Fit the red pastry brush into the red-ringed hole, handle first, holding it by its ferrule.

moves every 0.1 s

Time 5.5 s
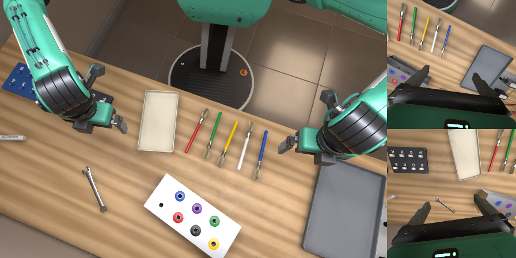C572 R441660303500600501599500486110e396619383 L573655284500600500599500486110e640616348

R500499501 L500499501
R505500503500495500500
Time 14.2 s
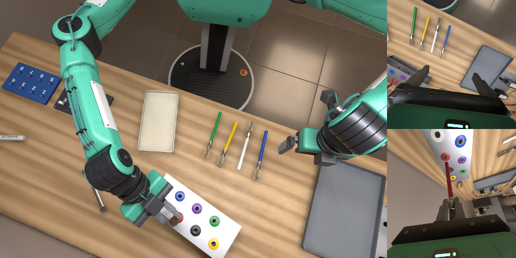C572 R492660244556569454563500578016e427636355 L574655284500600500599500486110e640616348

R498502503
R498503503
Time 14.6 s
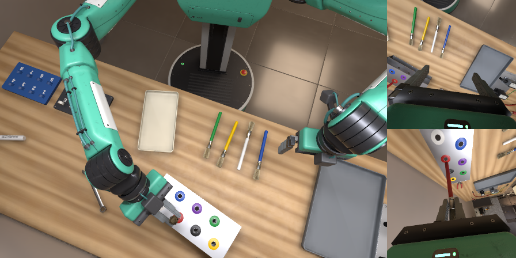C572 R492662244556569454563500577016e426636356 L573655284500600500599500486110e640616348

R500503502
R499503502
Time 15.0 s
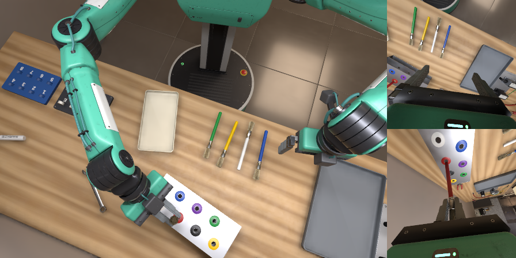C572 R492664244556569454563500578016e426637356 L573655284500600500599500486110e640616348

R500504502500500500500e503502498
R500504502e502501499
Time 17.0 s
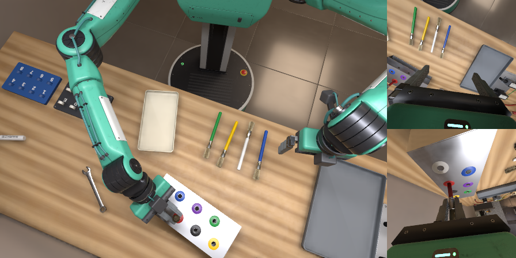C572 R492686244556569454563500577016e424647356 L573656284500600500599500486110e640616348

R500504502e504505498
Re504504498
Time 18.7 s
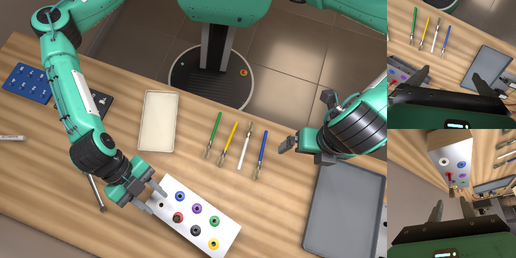C572 R480664254556569454563500577043e411637364 L573655284500600500599500486110e640615348

R491484508
R497492504
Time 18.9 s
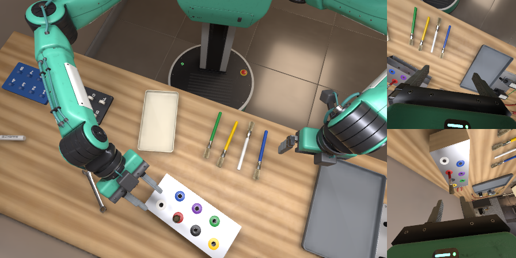C572 R477661256556569454563500577043e409635366 L573655284500600500599500486110e640616348

hold
R500499501
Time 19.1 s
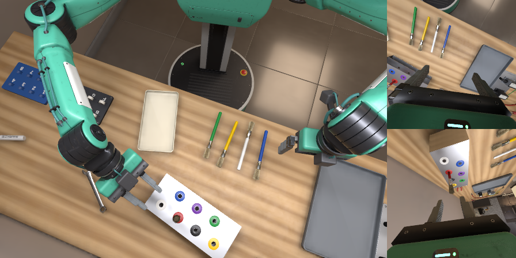C572 R477660256556569454563500577043e409635366 L573656284500600500599500486110e640616348

hold
hold
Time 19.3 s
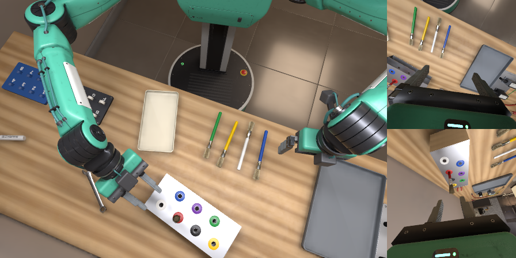C572 R477660256556569454563500577043e409635366 L573655284500600500599500486110e640616348

hold
hold
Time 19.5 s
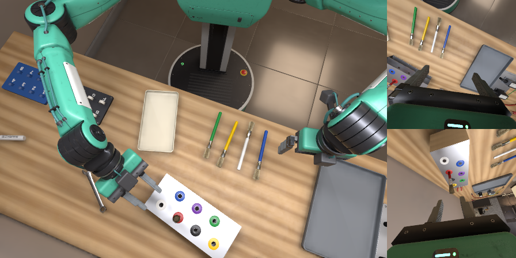C572 R477660256556569454563500577043e409635366 L573655284500600500599500486110e640616348

hold
hold
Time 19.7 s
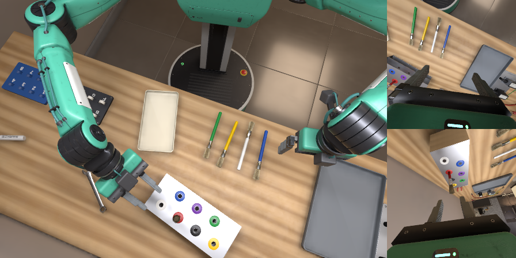C572 R477660256556569454563500577043e409635366 L573655284500600500599500486110e640616348

done
